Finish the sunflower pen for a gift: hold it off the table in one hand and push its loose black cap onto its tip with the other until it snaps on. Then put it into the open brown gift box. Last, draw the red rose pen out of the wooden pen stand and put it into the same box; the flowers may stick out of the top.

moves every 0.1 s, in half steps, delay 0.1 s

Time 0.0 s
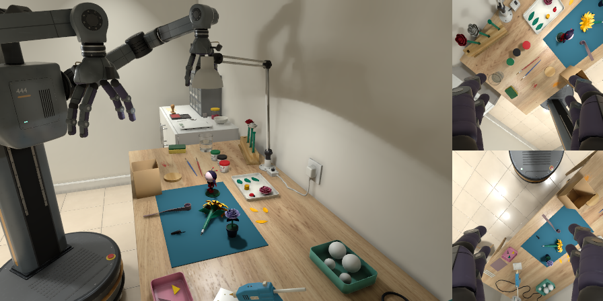C521 R414560445500600500544500590151t522413676i522587676m478587676r478413676e314510406 L474547573500600500457500410151t522588676i522412676m478412676r478588676e391512631

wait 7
R500500500
hold
Rt500501500i500499500m500499500r500501500 Lt500499500i500501500m500501500r500499500
R504508500500496500500t500509500i500491500m500491500r500509500 L496502498500494500500t500491500i500509500m500509500r500491500
R512522499500488500500t500512500i500488500m500488500r500512500 L492506499498486502500t500488500i500512500m500512500r500488500e505518508
R524546498500484500500t500511500i500489500m500489500r500511500 L480518499496478504500t500489500i500511500m500511500r500489500e505536520
R536572497500482500500t500507499i500490499m500490499r500510499 L466532500494470506500t500492500i500511500m500511500r500489500e498546532
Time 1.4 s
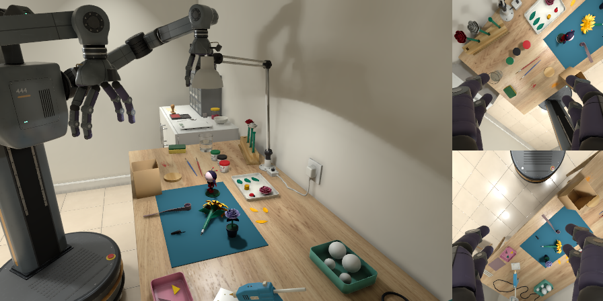C521 R415562445500600500540500592139t522421676i522579676m478579676r478421676e315511406 L473547573500600499461499408139t522579676i522421676m478421676r478579676e391514632

R540586497500482500500t500505500i500489500m500489500r500511500 L454542501493466509500t500495500i500511500m500511500r500489500
R538590495500484500500t500505500i500489500m500489500r500511500e532532502 L446550498493464509500t500495500i500511500m500511500r500489500
R536592495500484498500t500506500i500488500m500488500r500512500e528530502 L439554492493464509500t500494500i500511500m500511500r500489500
R536592493500484498500t500508500i500489500m500489500r500511500e528534502 L437556491493464509500t500493500i500511500m500511500r500489500e481560541
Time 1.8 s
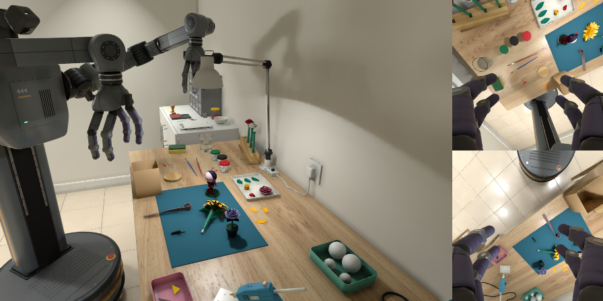C521 R425582444499600500526500597115t522430676i522564676m478564676r478436676e324519407 L462558573495600493489493401114t522569676i522436676m478436676r478564676e387527643

R536594495500482498500t500508500i500489500m500489500r500511500e530538504 L439556488495464508500t500492500i500511500m500511500r500489500e479564538
R536596495500478498500t500509500i500488500m500488500r500512500e531538506 L441560486495464508500t500492500i500511500m500511500r500489500e476556534
R536590495500478498500t500509500i500488497m500488497r500512497e531538508 L442560480493464509500t500491500i500512500m500512500r500488500
R534582494500480498500t500509500i500488491m500488491r500512491e531538510 L442558476493466509500t500491500i500512500m500512500r500488500
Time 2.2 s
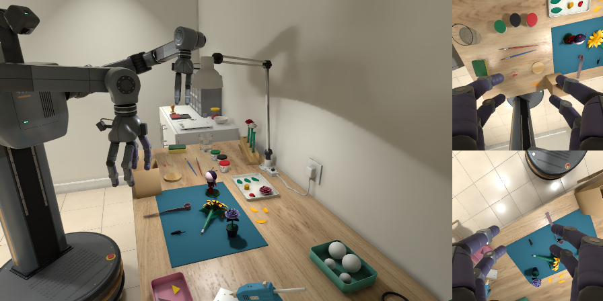C521 R433603443499600500511500599090t522441676i522550676m478550676r478450676e332528408 L448571569493599487518488402091t522559676i522449676m478449676r478551676e382540651

R532574496500480498500t500509500i500488484m500488484r500512484e529536512 L448558470493466509500t500491500i500512500m500512500r500488500
R532568496500480498500t500509499i500488483m500488483r500512483e527532514 L453560463493464509500t500491500i500512500m500512500r500488500
R532562498500482498500t500512491i500490489m500490489r500510489 L461562455493464509500t500489500i500512500m500512500r500488500
R530556498500484498500t500512486i500490495m500490495r500510495 L468560446493464509500t500488500i500512500m500512500r500488500
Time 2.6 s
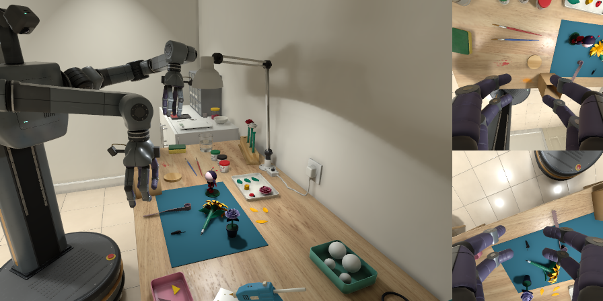C521 R440619442499600500495499600061t522453675i522533659m478533659r478467659e339536412 L437585562492597479544485412065t522548676i522463676m478463676r478537676e378548655

R528548498500484498500t500512483 L477558435493466509500t500488500i500511500m500511500r500489500
R526542500498486498500t500511488i500494499m500494499r500506499 L488558423493466509500t500487500i500506500m500506500r500494500
R524538500498490498500t500508494i500495500m500495500r500505500 L502556414494468506500t500487500i500504500m500504500r500496500e538478473
R520532499500492498500t500507498i500495500m500495500r500505500 L513552409494472504500t500495499i500508498m500508498r500492498e549474460
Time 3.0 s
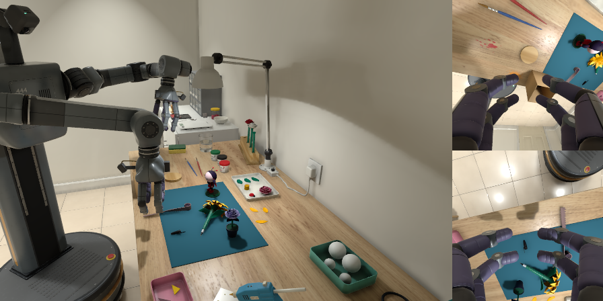C521 R445629442499600500485500599038t522468658i522525656m478525656r478475656e343541415 L433596549492596473565485425040t522534676i522474676m478474676r478526676e380546653

R516528499500492500500t500507499i500497500m500497500r500503500 L525548406494476504500t500485494i500526490m500526490r500475490e557474452
R514524501500494500500 L533540405494480502500t500495499i500505499m500505499r500495499
R512522501500496498500t500504500 L537536405494484502500t500487496i500512495m500512495r500488495
R512520501500496498500t500500499i500498499m500498499r500502499 L543532407496486500500t500504503i500485505m500486505r500514505
